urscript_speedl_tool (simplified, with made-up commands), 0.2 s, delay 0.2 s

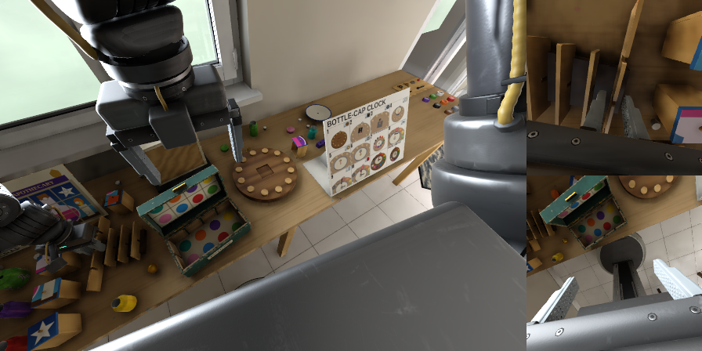R -96 216 176, 0 100 0, 94 0 34, 110. L -516 606 156, 0 100 -1, -95 0 -31, 24. Base. Head -20 54. Camera 660, 0 81 58, 100 0 0

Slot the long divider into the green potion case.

right: speedl(in_tool([0.000, 0.000, 0.000, 0.00, 0.00, 0.00]), a=5)
right: rq_move(0)
left: speedl(in_tool([0.000, 0.000, 0.000, 0.00, 0.00, 0.00]), a=5)
left: rq_move(199)
set_base([0.000, 0.000, 0.00])
set_head([0.00, 0.00])
